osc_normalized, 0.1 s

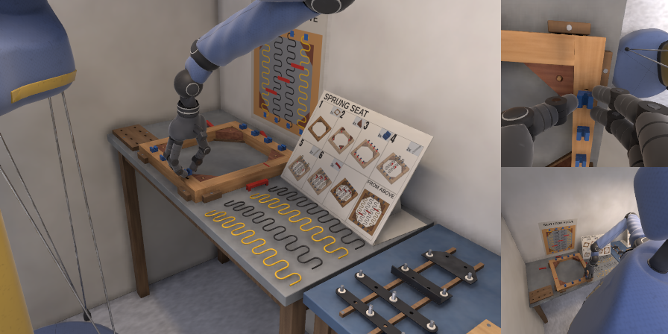R 393 -298 78, 6 13 -99, -93 37 0, 16, tips 0 -20 176, 15 19 178, -15 19 178. Base. Camera -541 -1128 696, 75 49 -45, 55 -84 0

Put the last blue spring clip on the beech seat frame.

[-0.004, 0.002, -0.015, 0.001, 0.000, 0.007, 0.98, 0.000, 0.000, 0.000, 0.000, 0.000, 0.000, 0.000, 0.000, 0.000, 0.000, 0.000, 0.000]
